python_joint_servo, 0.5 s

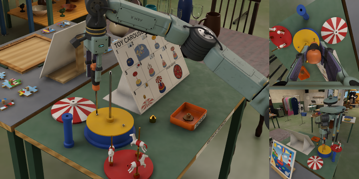R joints -2 115 -87 45 -72 108 -19, 785 300 226, 0 4 -100, 95 -33 -2, 31. Torso joints 619. Base. Camera -20 1034 835, 55 -65 -52, -74 -67 4
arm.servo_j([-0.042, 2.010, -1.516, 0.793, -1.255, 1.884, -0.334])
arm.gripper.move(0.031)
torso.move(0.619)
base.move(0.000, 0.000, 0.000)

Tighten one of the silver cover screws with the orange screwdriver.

arm.servo_j([-0.079, 1.984, -1.466, 0.738, -1.317, 1.952, -1.471])
arm.gripper.move(0.023)
